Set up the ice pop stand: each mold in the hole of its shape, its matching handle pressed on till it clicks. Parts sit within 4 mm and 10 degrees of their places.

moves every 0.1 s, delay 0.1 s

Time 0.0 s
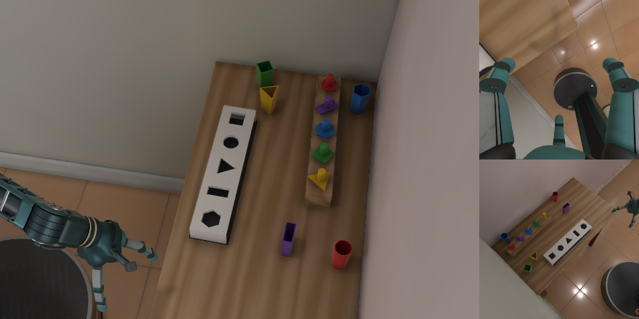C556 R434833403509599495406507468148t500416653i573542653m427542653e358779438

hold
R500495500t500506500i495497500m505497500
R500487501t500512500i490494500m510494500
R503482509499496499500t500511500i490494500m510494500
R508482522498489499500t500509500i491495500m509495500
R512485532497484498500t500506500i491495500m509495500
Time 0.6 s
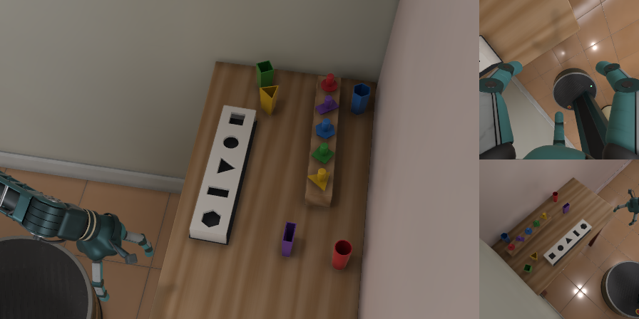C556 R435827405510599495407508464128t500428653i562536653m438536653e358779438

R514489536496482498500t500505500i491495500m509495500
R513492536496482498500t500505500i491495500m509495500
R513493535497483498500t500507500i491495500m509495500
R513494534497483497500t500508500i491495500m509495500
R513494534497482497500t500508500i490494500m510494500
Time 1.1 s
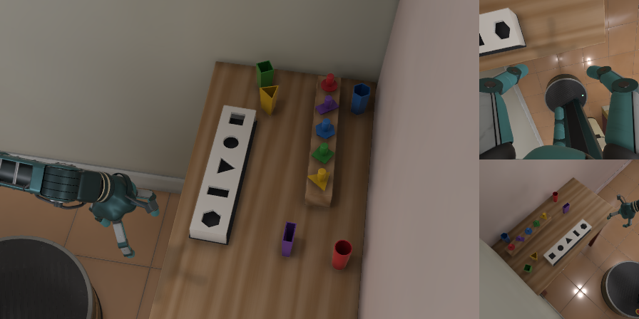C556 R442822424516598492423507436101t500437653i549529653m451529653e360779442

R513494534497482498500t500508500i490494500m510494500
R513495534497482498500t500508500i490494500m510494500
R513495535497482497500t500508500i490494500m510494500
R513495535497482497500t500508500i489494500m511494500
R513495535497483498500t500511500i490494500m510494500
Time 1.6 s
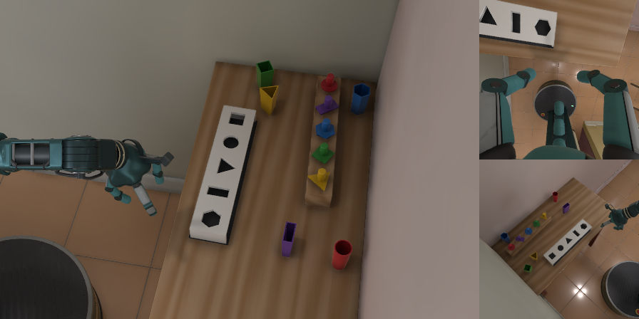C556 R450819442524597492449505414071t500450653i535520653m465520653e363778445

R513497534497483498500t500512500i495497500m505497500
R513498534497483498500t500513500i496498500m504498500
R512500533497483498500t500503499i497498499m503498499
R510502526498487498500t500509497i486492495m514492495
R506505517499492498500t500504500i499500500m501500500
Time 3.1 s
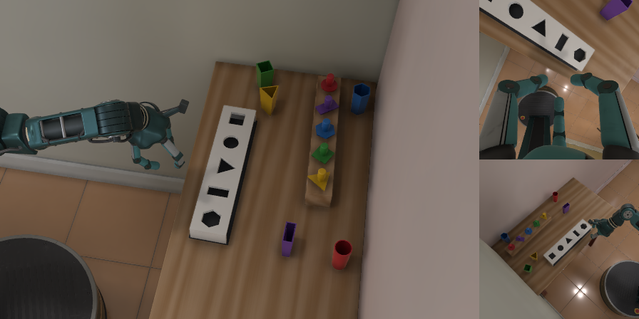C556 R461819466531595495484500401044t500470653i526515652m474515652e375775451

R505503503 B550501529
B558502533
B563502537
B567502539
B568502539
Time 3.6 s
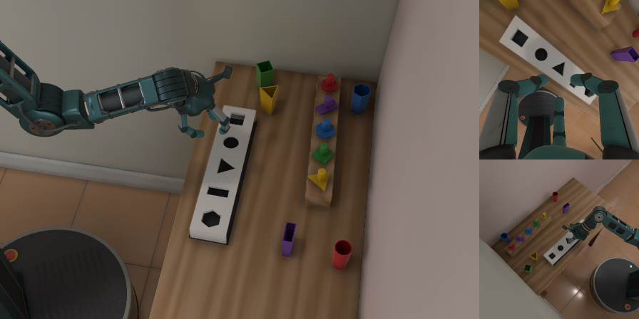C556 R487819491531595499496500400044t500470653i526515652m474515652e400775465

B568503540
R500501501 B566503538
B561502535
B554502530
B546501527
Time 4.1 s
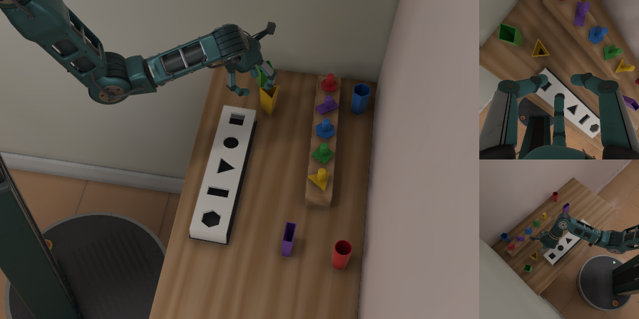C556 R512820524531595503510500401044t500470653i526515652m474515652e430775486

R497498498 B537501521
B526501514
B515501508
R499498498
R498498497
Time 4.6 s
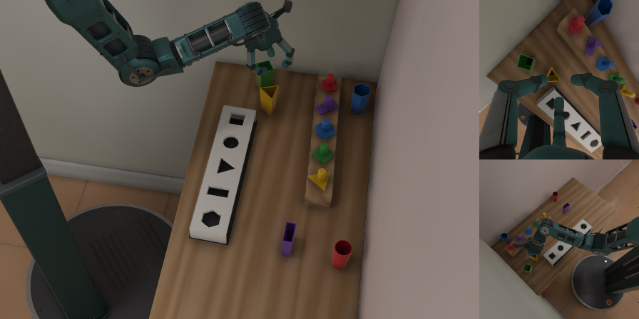C556 R522820539530595504516499401044t500470653i526515652m474515652e444775498

hold
hold
hold
R502501502
hold
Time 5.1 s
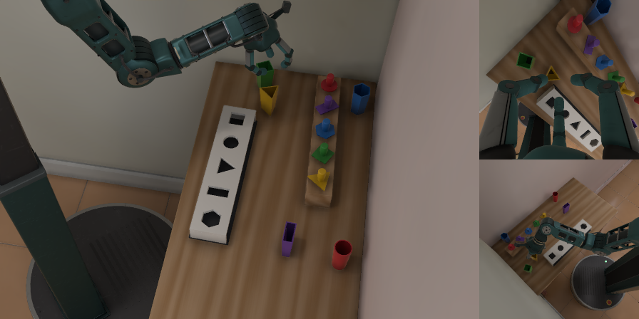C556 R521820538531595505516500401044t500470653i526515652m474515652e444775498

hold
hold
hold
hold
R501505501e500504500
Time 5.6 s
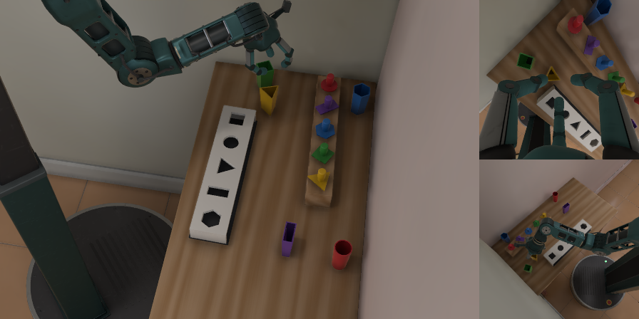C556 R521819538531595505516500401044t500470653i526515652m474515652e444775498

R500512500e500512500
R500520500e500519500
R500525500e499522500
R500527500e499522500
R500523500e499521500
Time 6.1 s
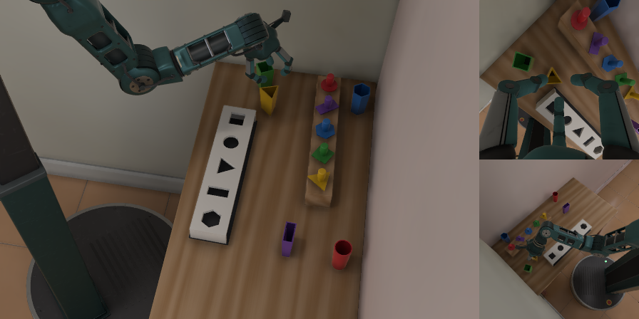C556 R521829539531595505516500401044t500470653i526515652m474515652e444782498

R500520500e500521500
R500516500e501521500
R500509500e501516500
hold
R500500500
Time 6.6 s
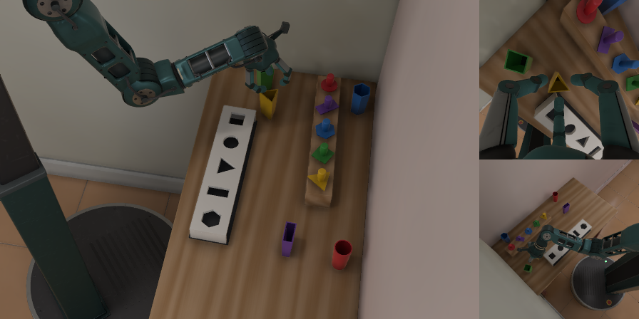C556 R521837539531595505516500401044t500470653i526515652m474515652e444793498

hold
hold
R500501499
R500502493501499502500
R500504485501498504500
R500506479502497506500
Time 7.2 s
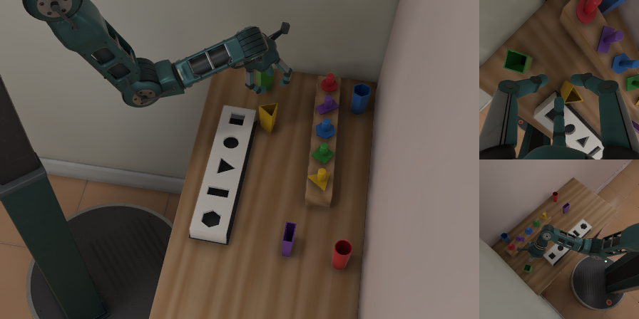C556 R521837537530595505516500401044t500470653i526515652m474515652e445793498

R500507475502497508500
R500506479502497507500
R501504487501498504500
R500503494
R499501498500500501500
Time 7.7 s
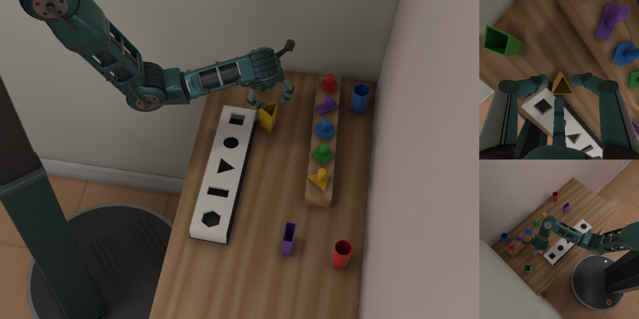C556 R521840527519598510521506402044t500470653i526515652m474515652e449792494

R499500500
hold
R500501500
R499506496
R498512492
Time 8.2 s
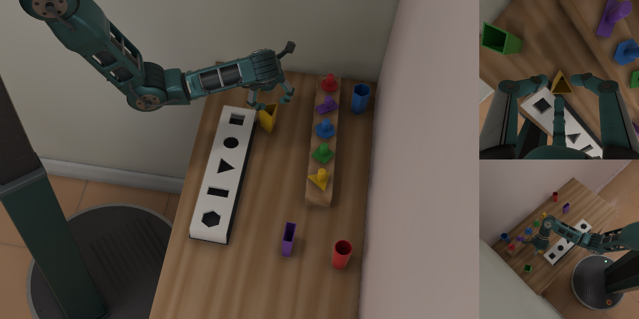C556 R521841527518598510521506402044t500470653i526515652m474515652e449791494

R498517492
R498519495500501500500t500503500i498499500m502499500
R499516497t500509500i493496500m507496500
R500512499t500512500i490494500m510494500
R500507500t500506500i490494500m510494500
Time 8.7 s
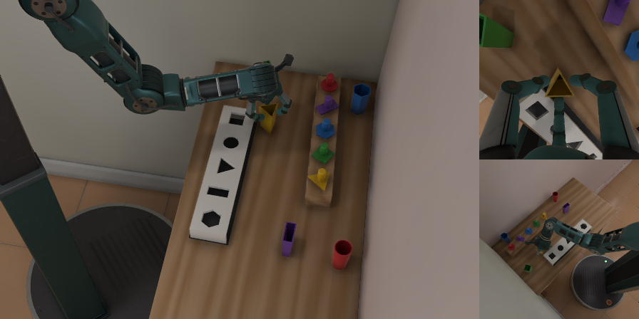C556 R520849524518598510520506402035t500475653i523513652m477513652e447792493

Rt500505500i496498500m504498500
Rt500503498i497498498m502499498
Rt500508497i492495496m507496496
R500499500t500511495i487492493m513493493
R501490500t500512495i486492493m514492493
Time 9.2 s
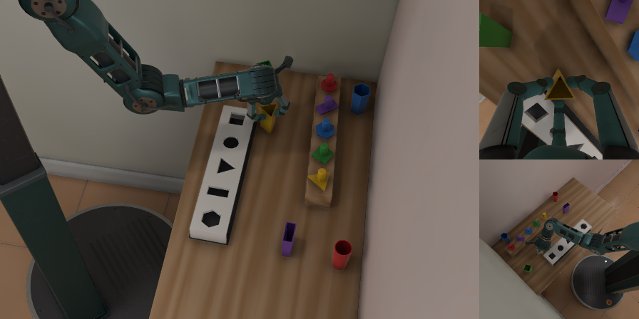C556 R520850524518598510520506402025t500480652i519511653m481511652e447792493

R500479499t500511495
R498465496500502500500
R494455492500505500500
R488455485500510500500
R483463478500515500500
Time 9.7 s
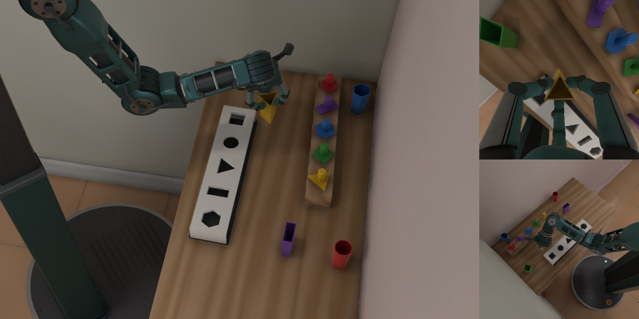C556 R518834521519598509515506401024t500481652i518511652m482511652e446793492

R480475474500518500500
R479487472500520501500
R479497472499520501500
R479502472499520500500
R479504472500520500500
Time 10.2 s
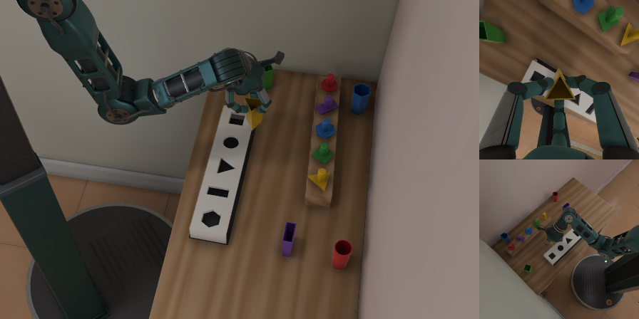C556 R508825507521598502482505402024t500481652i518511652m482511652e434797489

R479505472500520500500
R479507472499520500500
R479508472499519500500
R479509472500519500500
R481511474500518500500
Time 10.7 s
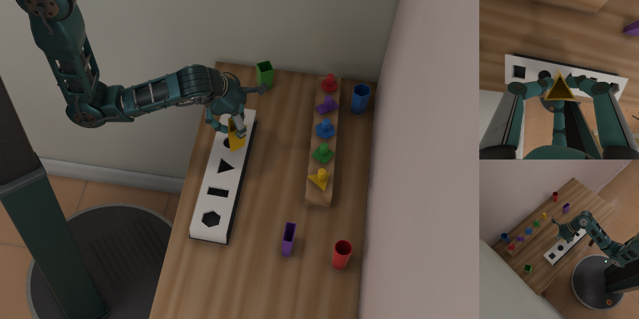C556 R496829492520598494448506415024t500481652i518511652m482511652e417799488

R486512481499513500500
R491510488499507500500
R496506495
R499502499500501500500
R500501500
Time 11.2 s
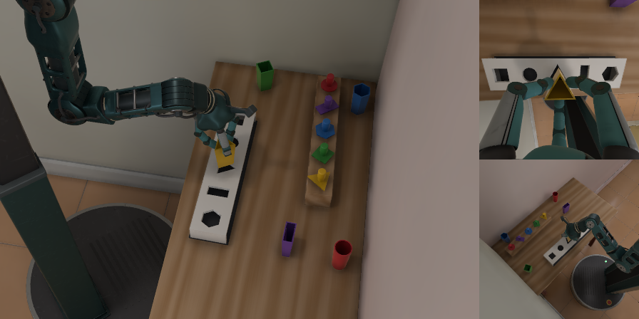C556 R491833485519598491435506425024t500481652i518511652m482511652e407799490

hold
R500501500
R501507501501500502500
R502514501502501503500
R502520501
R502523500
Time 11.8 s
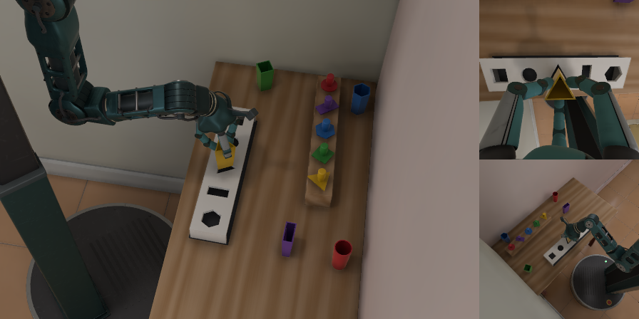C556 R491836485516598492434505425024t500481652i518511652m482511652e408799490

R500523500
R499520500
R499516500
R500512500t500508497i490494495m510494496
Rt500503499i496498499m503498499
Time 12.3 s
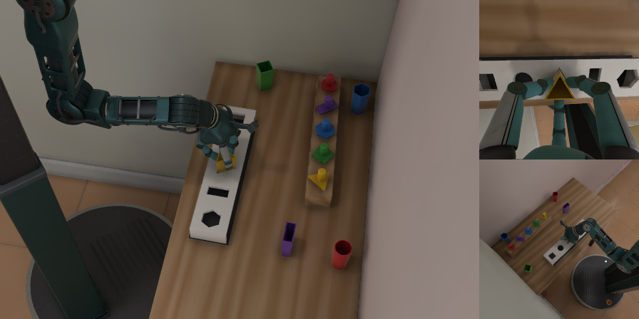C556 R491847485516598493433505426024t500481652i518511652m482511652e406799490

R500502500t500499500i501500500m499500500
Rt500499500i501501500m499501500
Rt500498500i502501500m498501500
Rt500498500i502501500m498501500
Rt500493500i505503500m495503500
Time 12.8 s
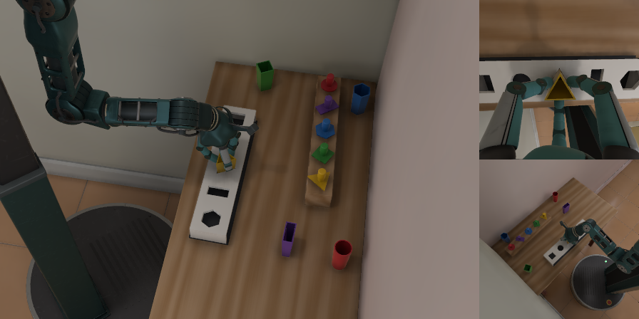C556 R491849485516598493434505425028t500479653i520512653m480512652e406799490

Rt500493500
hold
hold
hold
hold
R501491500
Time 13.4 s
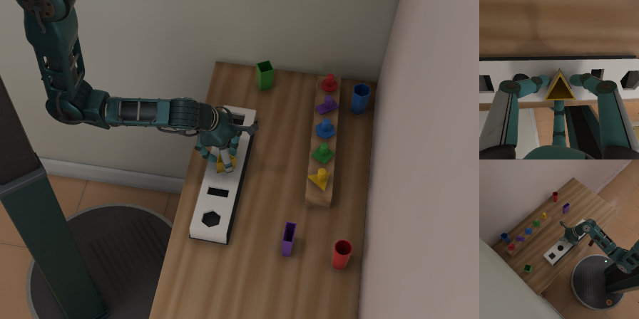C556 R491849485516598493434505425041t500471653i525515653m475514652e406799490

R501481499
R504469497499499500500
R508462493497498499500
R519464483494497498500
R530471474491496497500t500497500i502501500m498501500
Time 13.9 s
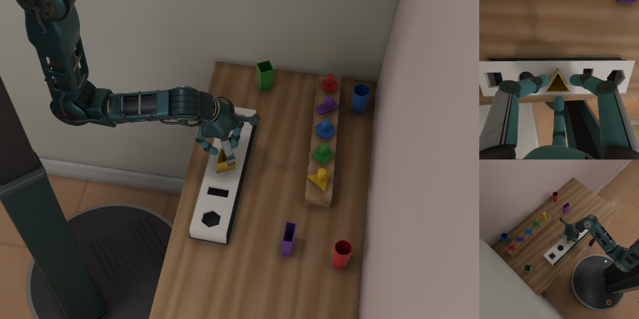C556 R493837484517598491435505424041t500471653i525515653m475514652e409799489

R538481468488494495500t500492500i507504500m493504500
R540489465487494495500t500490500i508505500m492505500
R540496464487494494500
R540500465487493494500
R540503465486493494500
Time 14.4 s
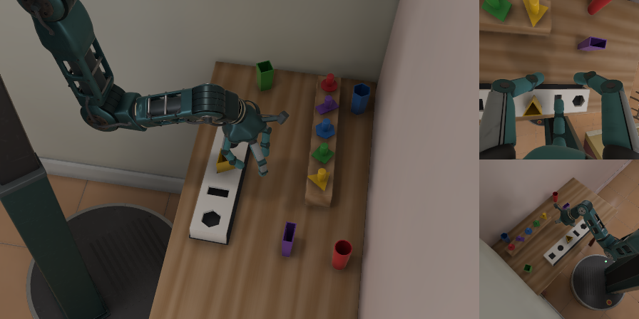C556 R512828467527593474442494419058t500462653i532519653m468519652e427798484

R541505465486494494500
R540506464486494494500
R540507464487493493500
R540507464487493493500
R540508464487493494500
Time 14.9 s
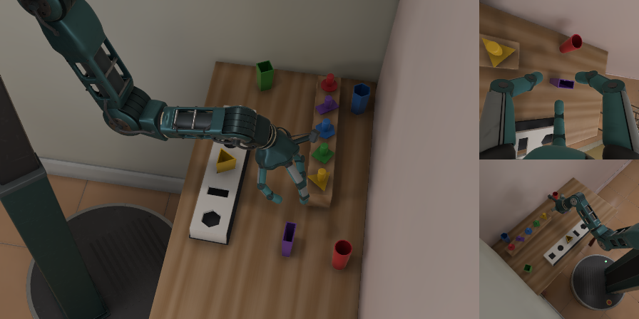C556 R534830447540581456451479416061t500461653i534519653m467519652e441794479

R540508465486494494500
R539509466487494494500
R535510469489494494500
R529511474491495495500
R519511483493497497500
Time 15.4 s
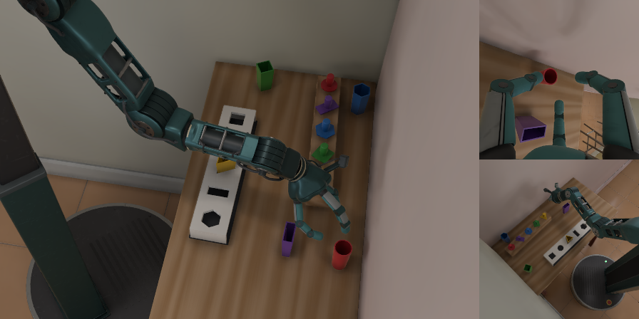C556 R554834428553564445458464417061t500461653i534519653m467519652e456786471

R511509490496498498500
R504505496
hold
hold
hold
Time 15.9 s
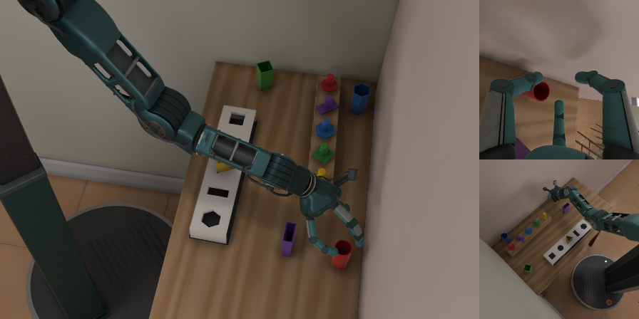C556 R560838423557559442459459418061t500461653i534519653m467519652e461782467

hold
R500507501
R500514501
R500518501
R500519500t500503500i497498500m502499500
R500517500t500509500i492496500m507496500
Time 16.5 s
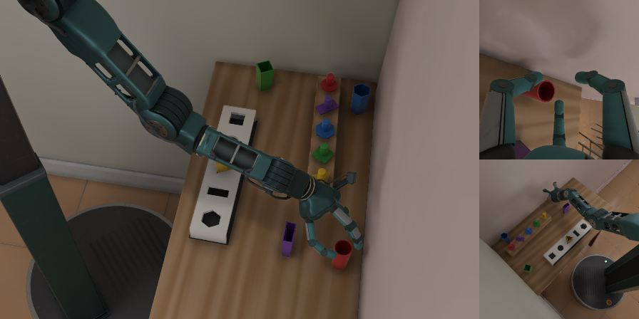C556 R560842423557559443459460418061t500461653i534519653m467519652e463780467

R500512500t500513500i489494500m510494500
R499506500t500502499i498499499m502499499
Rt500505498i494496498m506496498
Rt500508497i491495496m510494496
Rt500511497i488493496m512493496
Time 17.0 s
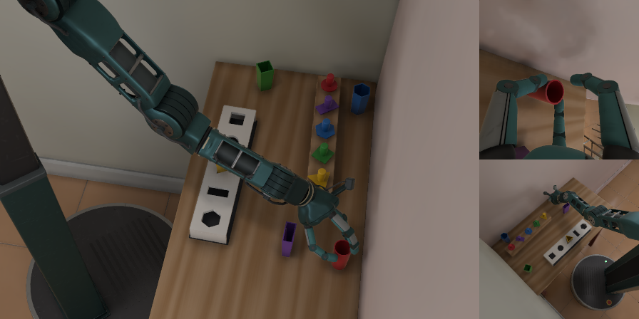C556 R560848423557559443459460418045t500469652i526515652m472516652e466778466

R501498500t500509497
R500491501t500510497m513493496
R498482504t500509497
R490476513
R482474522
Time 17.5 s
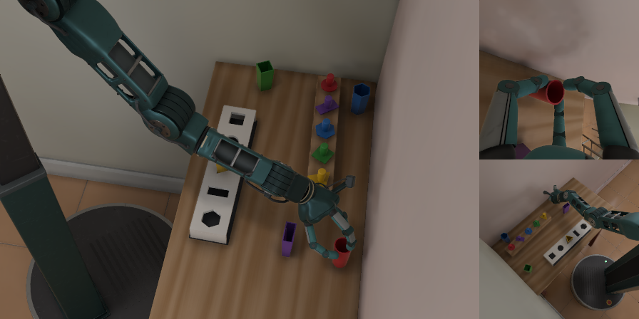C556 R560844424557559443459460418034t500471652i514508648m474515652e463781467

R474477530
R469480537
R466485541
R466489543
R466492543
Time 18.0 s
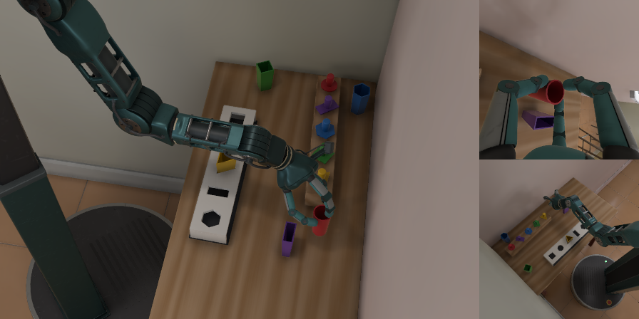C556 R546833440557559443459460418034t500471652i514508648m474515652e443793479

R465494543
R465496543
R465496543
R465496543
R465497543
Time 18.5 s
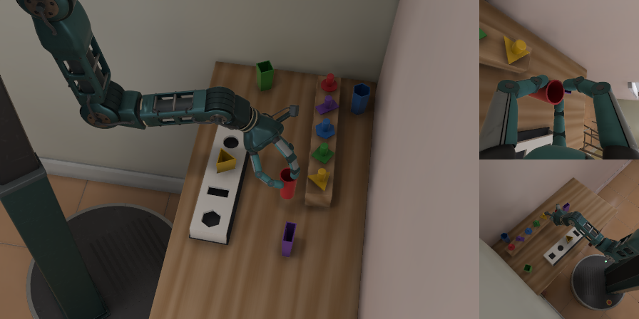C556 R528830463557559443459460418034t500471652i514508648m474515652e423798487

R465498543
R465498543
R465498543
R465499543
R468501540
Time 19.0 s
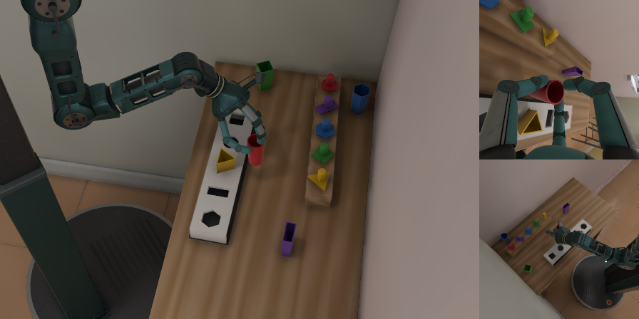C556 R509828486557559442459459418034t500471652i514508648m474515652e407799486

R472503535
R480505525
R488506516
R494505508
hold
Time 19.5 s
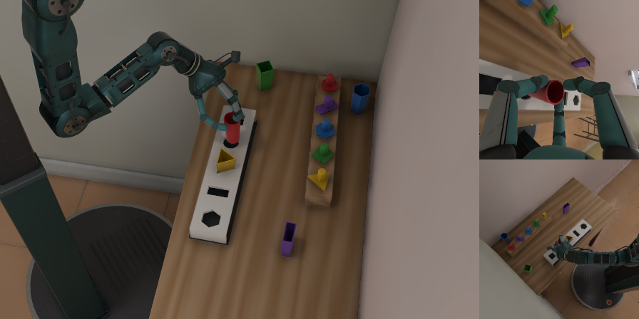C556 R496830502557559442459460418034t500471652i514508648m474515652e404798481

hold
R500507500500500502500
R501515500
R501521500501500502500
R500523500
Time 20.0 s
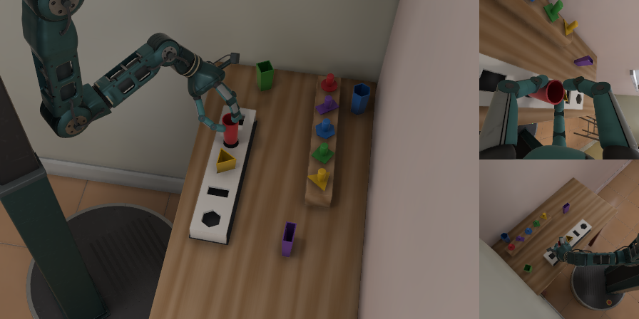C556 R496834503556560442460459418034t500471652i514508648m474515652e405798481

R500522500
R500520500
R500516500
R500511500500500500500t500507498m509494497
R500506500t500502499m503498499
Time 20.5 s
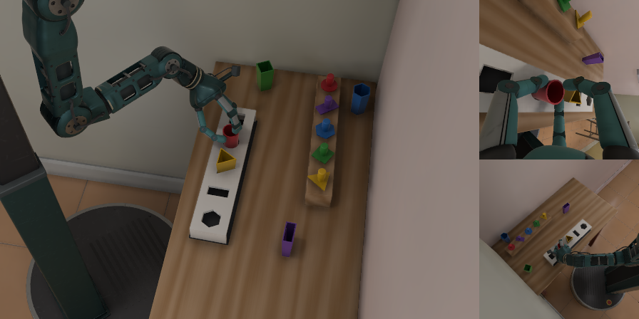C556 R496844503555561443460459418034t500471652i514508648m474515652e405798481

Rt500499500m499500500
Rt500499500i501501500m499501500
Rt500498500i502501500m499501500
Rt500498500i503502500m498501500
Rt500494500i508505502m495503500
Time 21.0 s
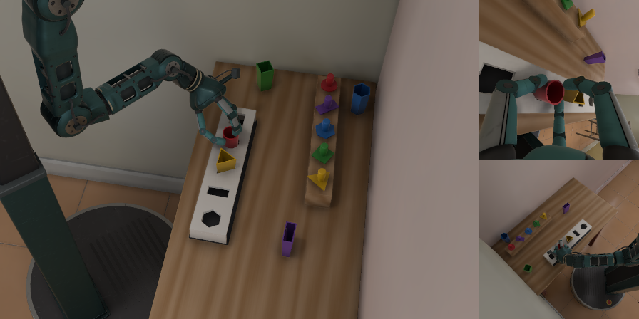C556 R496846503555561443460459418038t500468652i515509648m472516652e405798481

Ri512507503
Rt500497500i512507503m497501500
Ri509505502
Ri506503502m501500500
hold
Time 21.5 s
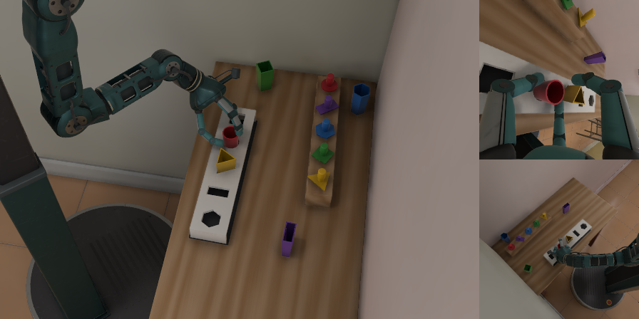C556 R496846502555561443460459418055t500463652i529517651m467519652e405798481

Ri502501501
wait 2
R500492500
R500482501
R501470503500499500500
R502462507500496500500
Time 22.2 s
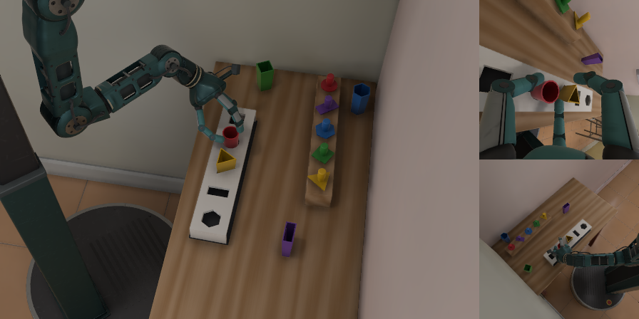C556 R496841503555561443460459418056t500463652i531518652m468518652e405798481

R506463516500491500500
R510471526500486500500t500499500i501501500
R512482531500483499500
R512491532500482499500
R512498532500482499500
